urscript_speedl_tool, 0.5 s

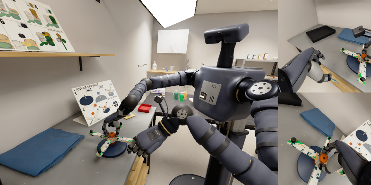R -141 422 619, 0 100 -1, -97 0 25, 39, tips 15 20 124, 24 73 126, 6 74 126, -10 40 66, -21 39 59. L 3 356 434, -30 86 40, 80 0 60, 39, tips 15 -10 124, 15 -83 126, 6 -44 74, -10 -40 66, -22 -39 60. Camera 512, 1 28 96, 100 -2 0

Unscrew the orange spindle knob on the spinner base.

speedl(in_tool([0.001, 0.001, 0.000, 0.00, 0.00, 1.55]), a=5) # right
rq_move(191) # right
set_thumb([0.000, 0.017, 0.000]) # right
set_index([0.000, -0.017, 0.000]) # right
set_middle([0.000, -0.013, 0.000]) # right
set_ring([0.000, 0.000, 0.000]) # right
set_little([0.000, 0.000, 0.000]) # right
speedl(in_tool([0.000, 0.000, 0.000, 0.00, 0.00, 0.00]), a=5) # left
rq_move(153) # left
set_thumb([0.000, 0.000, 0.000]) # left
set_index([0.000, 0.000, 0.000]) # left
set_middle([0.000, 0.000, 0.000]) # left
set_ring([0.000, 0.000, 0.000]) # left
set_little([0.000, 0.000, 0.000]) # left
